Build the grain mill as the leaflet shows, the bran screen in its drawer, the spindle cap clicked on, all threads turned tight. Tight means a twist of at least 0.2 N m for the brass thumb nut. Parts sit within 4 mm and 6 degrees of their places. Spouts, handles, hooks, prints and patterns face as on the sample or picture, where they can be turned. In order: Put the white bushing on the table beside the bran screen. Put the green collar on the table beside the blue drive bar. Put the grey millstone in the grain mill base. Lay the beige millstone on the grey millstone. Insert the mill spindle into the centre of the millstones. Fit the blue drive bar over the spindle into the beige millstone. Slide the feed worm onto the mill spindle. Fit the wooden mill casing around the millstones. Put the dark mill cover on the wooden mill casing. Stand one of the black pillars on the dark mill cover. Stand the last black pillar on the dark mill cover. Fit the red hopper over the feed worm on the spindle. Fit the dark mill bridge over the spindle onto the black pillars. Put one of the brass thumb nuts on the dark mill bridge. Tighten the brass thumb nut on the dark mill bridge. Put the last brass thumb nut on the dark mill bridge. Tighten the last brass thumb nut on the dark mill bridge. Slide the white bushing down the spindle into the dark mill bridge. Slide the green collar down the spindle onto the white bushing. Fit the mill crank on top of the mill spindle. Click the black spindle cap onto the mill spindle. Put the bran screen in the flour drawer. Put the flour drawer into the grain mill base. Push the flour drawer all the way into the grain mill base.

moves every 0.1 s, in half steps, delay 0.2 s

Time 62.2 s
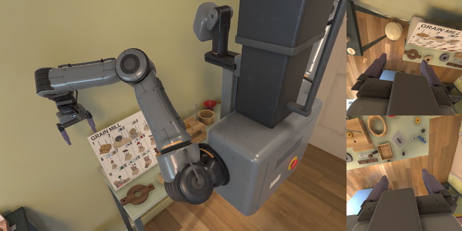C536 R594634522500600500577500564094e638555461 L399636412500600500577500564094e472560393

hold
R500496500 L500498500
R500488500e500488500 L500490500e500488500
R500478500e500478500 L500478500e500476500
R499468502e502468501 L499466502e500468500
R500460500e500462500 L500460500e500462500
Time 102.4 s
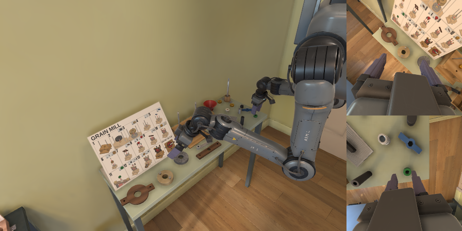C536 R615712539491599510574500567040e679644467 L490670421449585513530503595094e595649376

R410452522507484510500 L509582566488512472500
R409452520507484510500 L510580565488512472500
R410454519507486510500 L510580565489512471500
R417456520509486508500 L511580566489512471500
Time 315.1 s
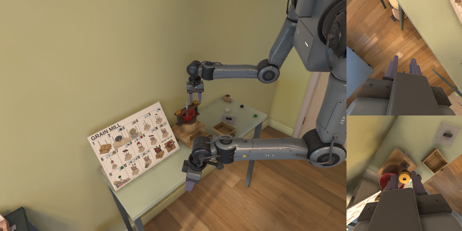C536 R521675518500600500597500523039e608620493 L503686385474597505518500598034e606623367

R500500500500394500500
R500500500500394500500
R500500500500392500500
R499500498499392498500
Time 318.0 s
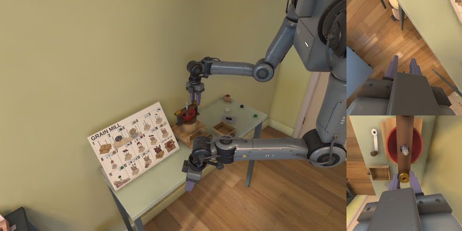C536 R521675518500600500437500577028e604619494 L503686385474597505518500598034e606623367

R500500500500604500500
R500500500500606500500
R500500500500604500500
R500500500500604500500
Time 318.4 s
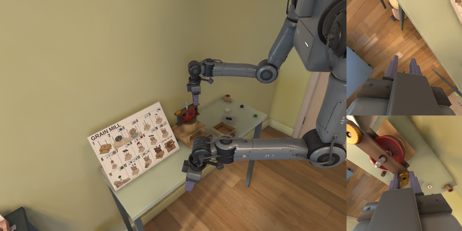C536 R521675518500600500513500599028e607620493 L503686385474597505518500598034e606623367

R500500500500604500500
R500500500500606500500
R500500500500606500500
R500500500500604500500
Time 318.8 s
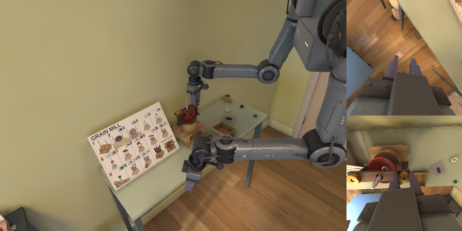C536 R521675518500600500581500559028e608620493 L503686385474597505518500598034e606623367

R500500500500604500500
R500500500500604500500
R500500500500604500500
R500500500500604500500
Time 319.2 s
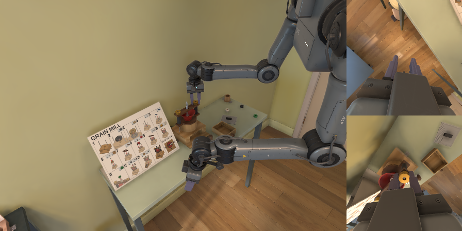C536 R521675518500600500598500483028e606619494 L503686385474597505518500598034e606623367

R500500500500606500500
R500500500500606500500
R500500500500604500500
R500500500500604500500
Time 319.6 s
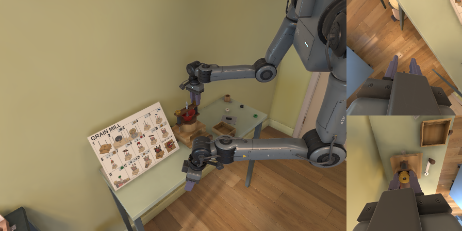C536 R521675518500600500555500417028e603618495 L503686385474597505518500598034e606623367

R500500500500606500500
R500500500500606500500e481492499
R500500500500600500500
R500500500500578500500e495498498
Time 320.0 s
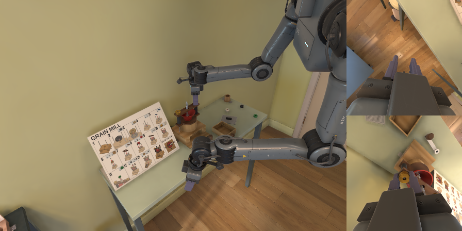C536 R521675518500600500478500403028e598616494 L503686385474597505518500598034e606623367

R500500500500550500500
R500500500500524500500
R500500500500508500500
hold
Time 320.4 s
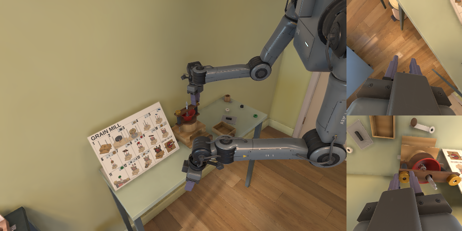C536 R521675518500600500440500420028e597616494 L503686385474597505518500598034e606623367

hold
R500500500500500500510
hold
hold
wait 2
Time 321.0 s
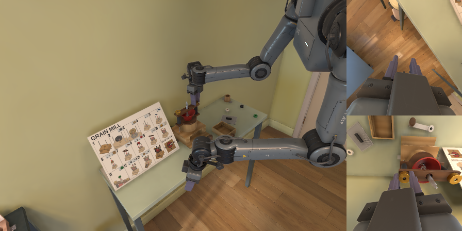C536 R521675518500600500439500421034e596616494 L503686385474597505518500598034e606623367

hold
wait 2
R500500500500474500500
R500500500500444500500
R503500501500418500500
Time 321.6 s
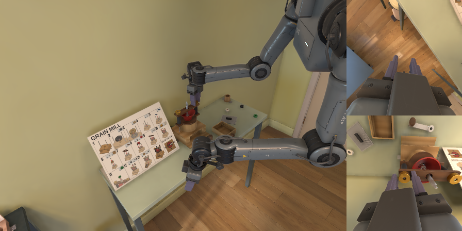C536 R520675518500600500446500416038e597616494 L503686385474597505518500598034e606623367

R501500502500400500500
R500500500500394500500
R500500500500394500500
R500500500500392500500
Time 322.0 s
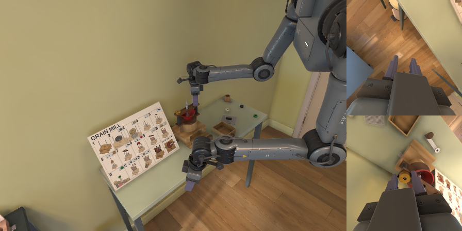C536 R521675518500600500515500401038e602618495 L503686385474597505518500598034e606623367

R500500500498392501500
R500500500498394501500
R500500500500394500500
R500500500500392500500
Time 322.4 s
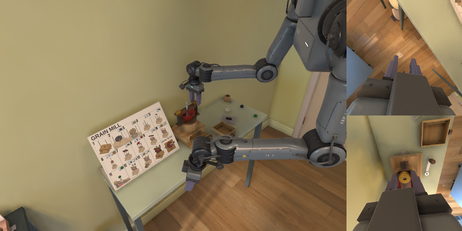C536 R521675518500600500583500444038e606619494 L503686385474597505518500598034e606623367

R500500500500392500500
R499500498498392501500
R500500500498392501500
R500500500500392500500
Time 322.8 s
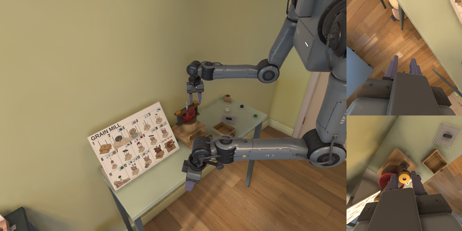C536 R520675518500600500597500524038e608620493 L503686385474597505518500598034e606623367

R500500500500392500500
R500500500500392500500
R500500500500394500500
R500500500500392500500
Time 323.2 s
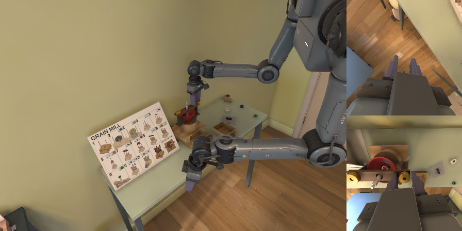C536 R521675518500600500547500588038e607620493 L503686385474597505518500598034e606623367

R500500500500392500500
R500500500500392500500
R500500500500392500500e477492508
R500500500500392500500
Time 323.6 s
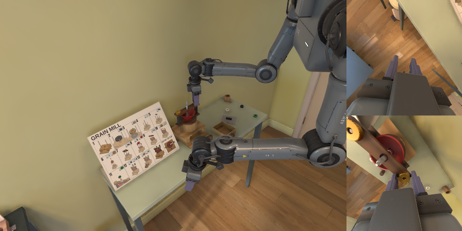C536 R521675518500600500466500594038e605619493 L503686385474597505518500598034e606623367

R498500501500394500500
R500500500501394497500
R500500500502396499481
R500500500500412500500e486494508
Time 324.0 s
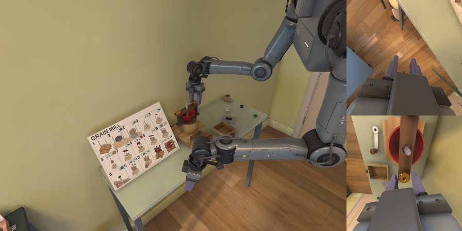C536 R521675518500600500408500539038e600617496 L503686385474597505518500598034e606623367

R502500499499434498500
R499500498499464498500e497498499
hold
hold
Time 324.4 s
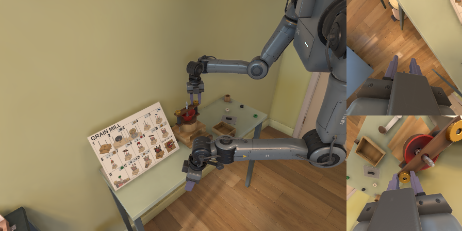C536 R521675518500600500401500489029e598616497 L503686385474597505518500598034e606623367

hold
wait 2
R501500502500526500500
R501500502500554500500
R501500502500580500500
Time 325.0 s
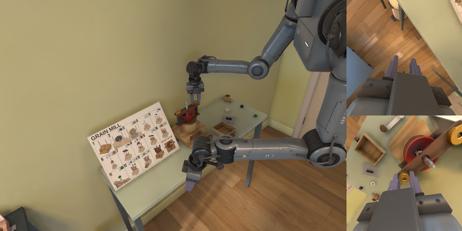C536 R521675518500600500400500491029e599616497 L503686385474597505518500598034e606623367

R500500500500598500500
R500500500500606500500
R501500502500610500500
R501500502500610500500
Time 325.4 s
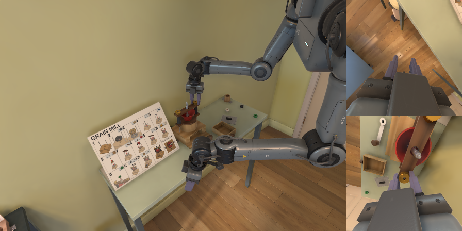C536 R521675518500600500415500552029e603618494 L503686385474597505518500598034e606623367

R501500502501608502500
R500500500500608500500
R500500500500606500500
R500500500500580500500
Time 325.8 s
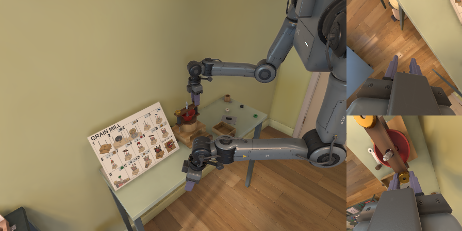C536 R520675518500600500481500598029e606619493 L503686385474597505518500598034e606623367

R500500500500552500500
R500500500500540500500
R500500500500500500500
hold
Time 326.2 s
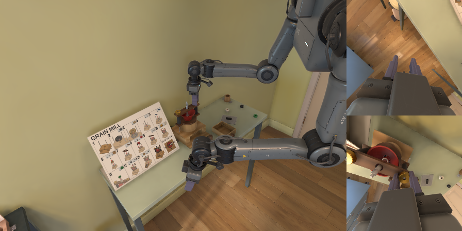C536 R520675518500600500534500594029e607620493 L503686385474597505518500598034e606623367

hold
hold
hold
R500500500500500500500
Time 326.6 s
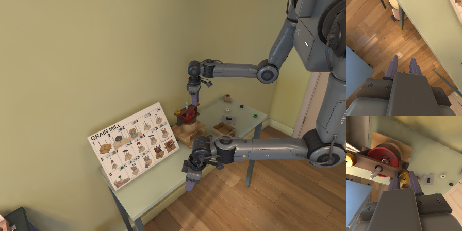C536 R520675518500600500532500595029e607620493 L503686385474597505518500598034e606623367

R500500500500518500500
R500500500500534500500
R500500500500526500500
hold
R500500500500504500500
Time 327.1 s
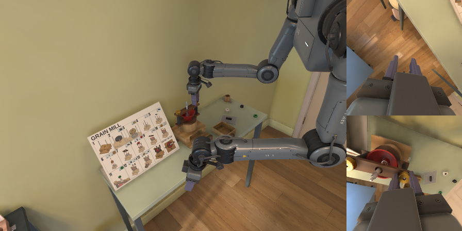C536 R520675518500600500544500590029e607620493 L503686385474597505518500598034e606623367

hold
R500500500500506500500
R500500500500524500500
R500500500500544500500
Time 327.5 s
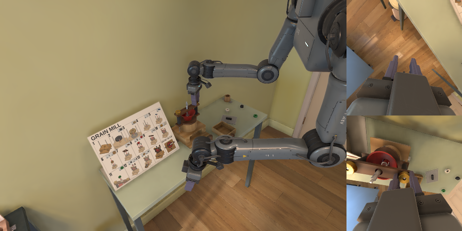C536 R520675518500600500546500589029e607620493 L503686385474597505518500598034e606623367

R500500500500550500500
R500500500500550500500
R500500500500552500500
R500500500500552500500
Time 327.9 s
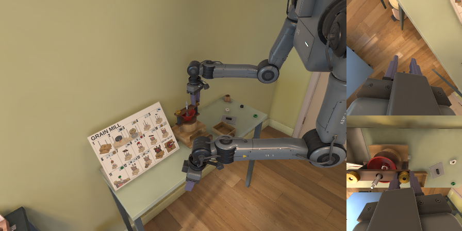C536 R520675518500600500570500572029e607620493 L503686385474597505518500598034e606623367

R500500500500552500500
R500500500500548500500
R500500500500532500500
hold
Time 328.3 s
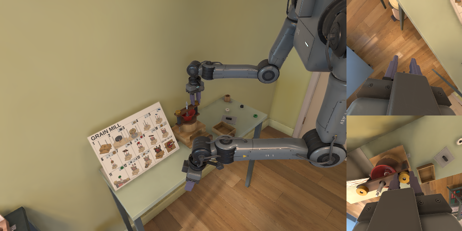C536 R521675518500600500591500542029e607620493 L503686385474597505518500598034e606623367

hold
R500500500500508500515
hold
hold
hold
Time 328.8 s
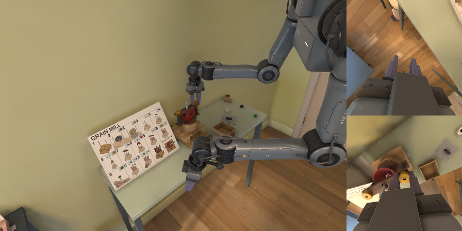C536 R521675518500600500594500535029e607620493 L503686385474597505518500598034e606623367

hold
hold
hold
hold
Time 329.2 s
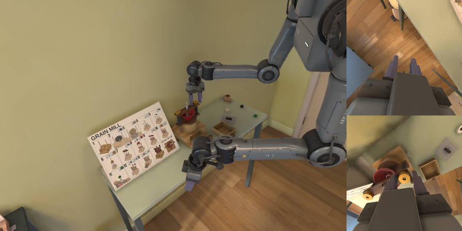C536 R521675518500600500594500533044e607620493 L503686385474597505518500598034e606623367

R500484500
R501466502
R515460510
R533464523500498500504
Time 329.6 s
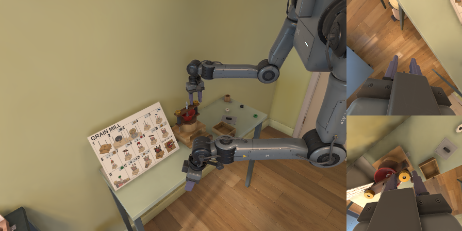C536 R521672518500600500595500532044e607620494 L503686385474597505518500598034e606623367

R557480540500496500500
R574496553
R581514559500496500500
R580528557
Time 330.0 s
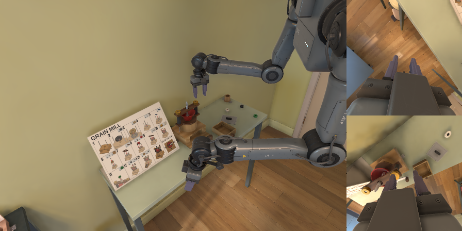C536 R532667526500600500594500534048e616622494 L503686385474597505518500598034e606623367

R576546552502496499500
R569560549
R566570546500496500500
R563572546500496500500
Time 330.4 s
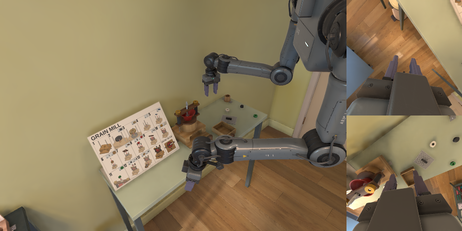C536 R549676538500600500593500537048e626623490 L503686385475597505518500598034e606623367

R563572546
R561572547502496499500
R562572544
R561570542500496500500
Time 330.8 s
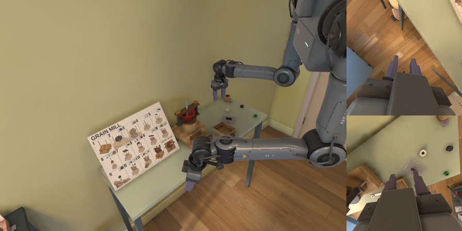C536 R563693549500600500592500539048e629623488 L503686385474597505518500598034e606623367

R558568541
R550562539503498501500
R534550525
R515536510500498500500
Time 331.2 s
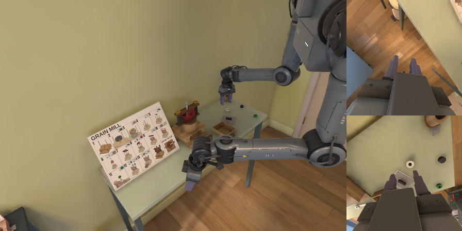C536 R576708558500600500591500541048e628623490 L503686385474597505518500598034e606623367

R504518503
R501504502
hold
hold
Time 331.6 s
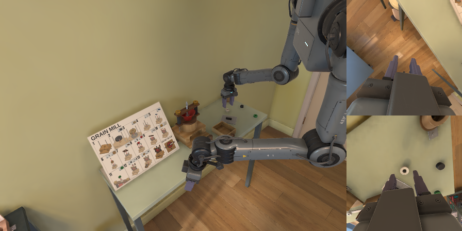C536 R578713559500600500591500542048e628623492 L503686385474597505518500598034e606623367

R500510500
R500522500
R500528500
R498530501
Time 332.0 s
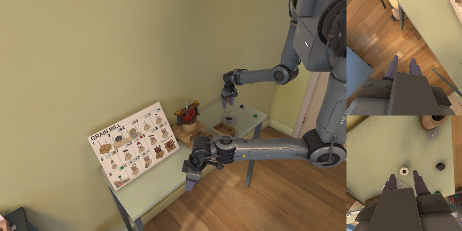C536 R578715559500600500591500542048e627623493 L503686385474597505518500598034e606623367

R500528500
R500522500
R500514500
hold
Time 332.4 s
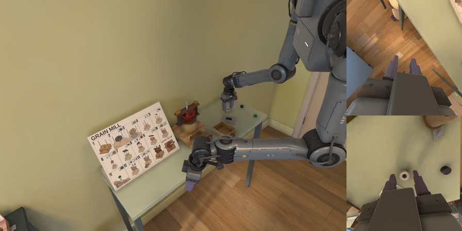C536 R578721559500600500591500542048e625623495 L503686385474597505518500598034e606623367

hold
R500498500500502500469
hold
R499500498500500500500
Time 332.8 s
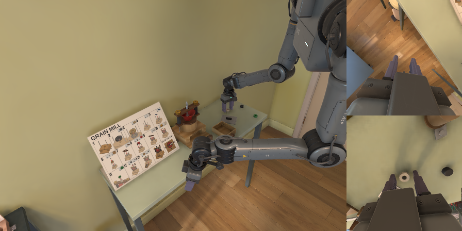C536 R578722559500600500591500542048e625622496 L503686385474597505518500598034e606623367

hold
hold
hold
hold
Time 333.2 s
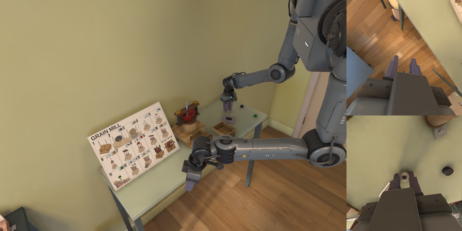C536 R578722559500600500591500542027e625623495 L503686385474597505518500598034e606623367

hold
R500484500
R499464498
R492448493
R481438485500498500500
R459434470500494500500
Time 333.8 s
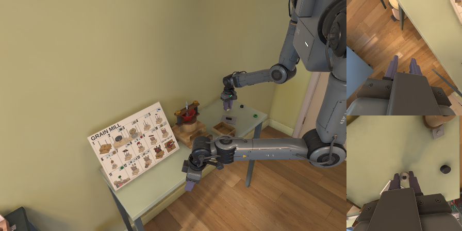C536 R578716559500600500591500542027e627623492 L503686385474597505518500598034e606623367

R443434458499494498500
R433434452499494498500
R431434451500492500500
R432436450500492500500
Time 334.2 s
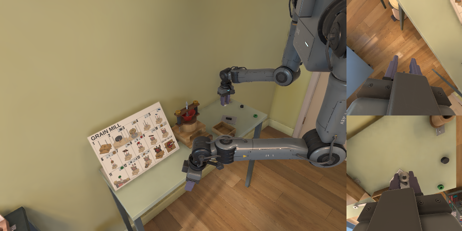C536 R568701551500600500589500545027e628623488 L503686385474597505518500598034e606623367

R432436450498492501500
R431434451498492501500
R431434451500494500500
R432434450500494500500
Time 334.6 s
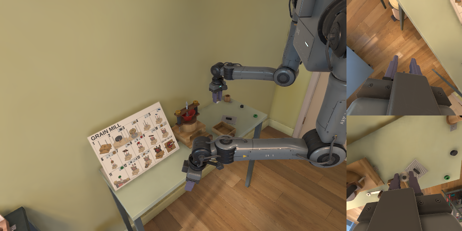C536 R552687540500600500586500551027e626623489 L503686385474597505518500598034e606623367

R431434448500492500500
R431434451500492500500
R431434451498492501500
R431434448498492501500
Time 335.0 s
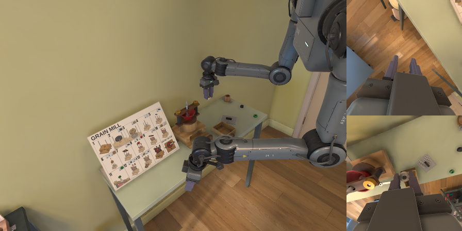C536 R537672529500600501583499555027e619622493 L503686385474597505518500598034e606623367

R431436448500494500500
R433444452500494500500
R434456454497492499500
R439490453497492499500
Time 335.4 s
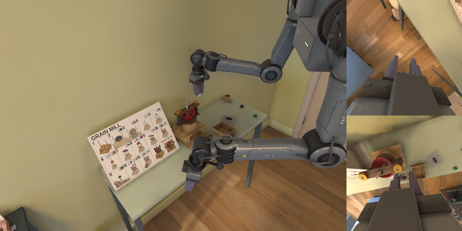C536 R522657518500600501580500559027e606619495 L503686385474597505518500598034e606623367

R443522458500494500500
R463534472
R479530486
R493518495
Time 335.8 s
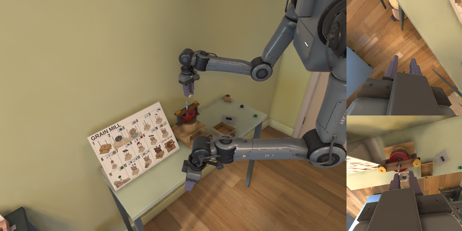C536 R509657508501600500577499564027e596616494 L503686385474597504518500598034e606623367

hold
hold
hold
R500500500500498500500
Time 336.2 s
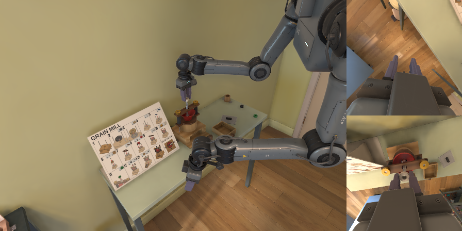C536 R507660507500600500577500564027e596616493 L503686385474597505518500598034e606623367

R502502499
R502506499
R500508500
R500510500
R500510500
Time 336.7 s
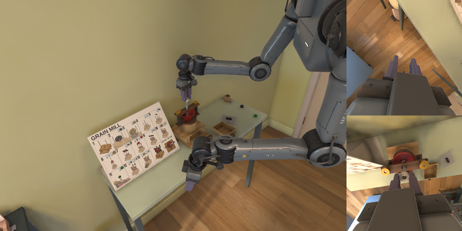C536 R508661507500600500577500564027e596616493 L503686385474597505518500598034e606623367

R500512500
R500512500
R500510500
R500510500
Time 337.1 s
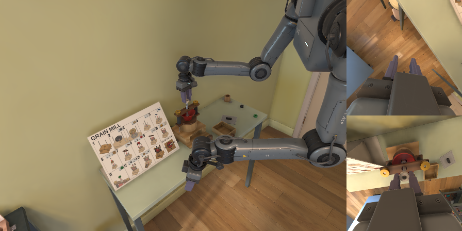C536 R507664507500600500577500564027e596616493 L503686385474597505518500598034e606623367

R500512500
R500512500
R500510500
R500510500
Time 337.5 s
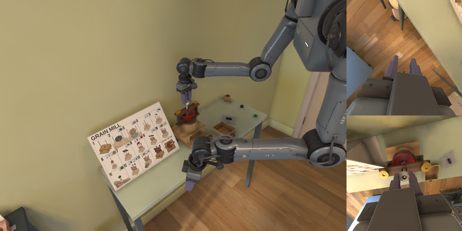C536 R507666507500600500577500564027e597616492 L503686385474597505518500598034e606623367

R500512500
R500512500
R500510500
R500510500
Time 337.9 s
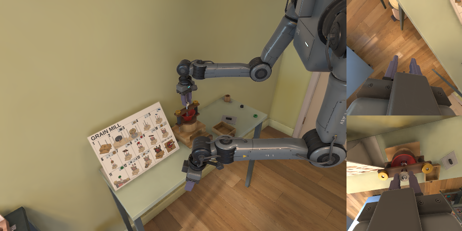C536 R507669507500600500577500564027e597616492 L503686385474597505518500598034e606623367

R500512500
R500512500
R500510500
R500510500
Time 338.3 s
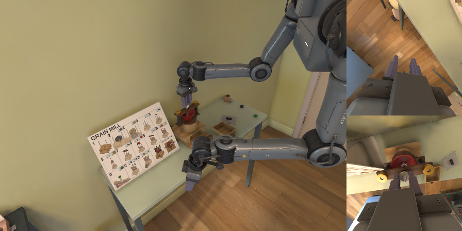C536 R507671507500600500577500564027e597616492 L503686385474597505518500598034e606623367

R500510500
R500506500
hold
hold
